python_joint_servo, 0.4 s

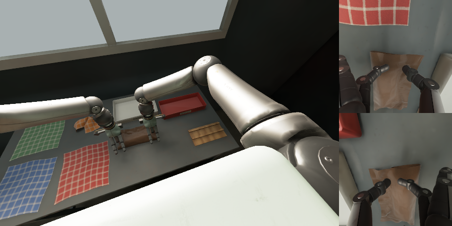R joints 86 9 -116 85 -63 -2 -13, 505 -22 869, 0 0 -100, -100 0 0, 14, tips 0 -19 143, 23 97 134, 0 12 143, -23 98 133. L joints 90 31 -121 96 -59 -3 -26, 511 186 868, 1 0 -100, 100 0 1, 29, tips 0 25 145, 23 -103 129, 0 -22 146, -23 -101 131. Torso joints 828. Base. Head -18 54. Camera 126 -21 1545, 56 -18 -81, -31 -95 0
right.servo_j([1.509, 0.152, -2.021, 1.481, -1.107, -0.027, -0.229])
right.gripper.move(0.014)
right.move_thumb(0.000, -0.019, 0.143)
right.move_index(0.023, 0.097, 0.134)
right.move_middle(0.000, 0.012, 0.143)
right.move_ring(-0.023, 0.098, 0.133)
left.servo_j([1.574, 0.544, -2.118, 1.672, -1.022, -0.058, -0.455])
left.gripper.move(0.029)
left.move_thumb(0.000, 0.025, 0.145)
left.move_index(0.023, -0.103, 0.129)
left.move_middle(0.000, -0.022, 0.146)
left.move_ring(-0.023, -0.101, 0.131)
torso.move(0.828)
base.move(0.000, 0.000, 0.000)
head.move(-0.315, 0.941)

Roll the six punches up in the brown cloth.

right.servo_j([1.503, 0.148, -2.024, 1.472, -1.103, -0.028, -0.234])
right.gripper.move(0.029)
right.move_thumb(0.000, -0.024, 0.145)
right.move_index(0.023, 0.104, 0.129)
right.move_middle(0.000, 0.023, 0.147)
right.move_ring(-0.023, 0.102, 0.129)
left.servo_j([1.566, 0.540, -2.120, 1.663, -1.016, -0.060, -0.460])
left.move_thumb(0.000, 0.024, 0.145)
left.move_middle(0.000, -0.023, 0.147)
left.move_ring(-0.023, -0.103, 0.129)
